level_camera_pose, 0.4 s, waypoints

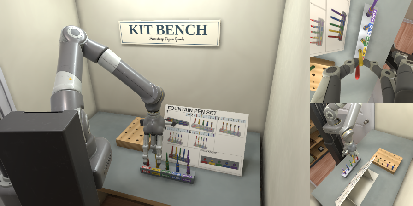R -41 721 939, -1 100 -4, -18 -4 -98, 9, tips 0 -18 175, 30 95 176, 0 14 178, -30 99 175. Base. Camera 875, -3 45 89, 100 6 0
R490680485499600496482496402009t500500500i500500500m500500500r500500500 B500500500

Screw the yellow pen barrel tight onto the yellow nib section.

R490680485499600496483496402011t500498500m500502500
